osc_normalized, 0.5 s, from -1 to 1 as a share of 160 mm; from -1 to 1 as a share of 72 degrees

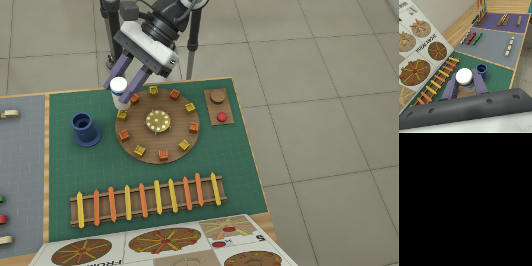R 641 -238 175, 39 -72 -58, -88 -48 0, 31. Camera 980 -266 694, -36 25 -90, 35 93 12

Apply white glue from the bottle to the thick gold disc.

[-0.065, -0.511, -0.149, 0.000, 0.000, 0.000, 0.51]
